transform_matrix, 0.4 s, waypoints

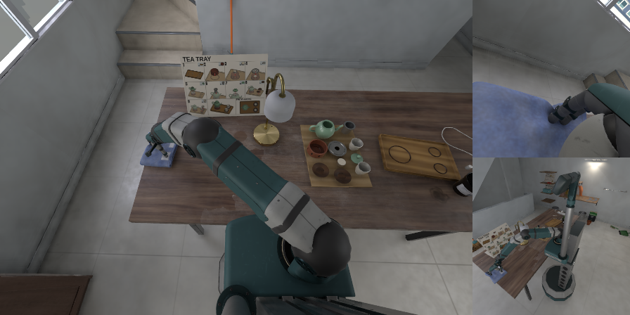R 531 547 25, -2 -2 -100, 67 74 -3, 95, tips 17 -9 122, 21 96 126, 4 107 125. Base. Head 0 60. Camera 6 172 848, 50 0 -87, 0 -100 0
matrix: -0.742 0.670 -0.021 0.531 0.671 0.742 -0.020 0.547 0.002 -0.029 -1.000 0.025; gripper: 0.095; thumb: 0.017 -0.009 0.122; index: 0.021 0.096 0.126; middle: 0.004 0.107 0.125
base: 0.000 0.000 0.000
head: 0.002 1.047

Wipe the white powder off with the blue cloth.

matrix: -0.675 0.737 -0.028 0.573 0.738 0.674 -0.027 0.491 -0.001 -0.039 -0.999 0.021; gripper: 0.094; thumb: 0.016 -0.008 0.122; index: 0.020 0.095 0.127; middle: 0.003 0.107 0.126
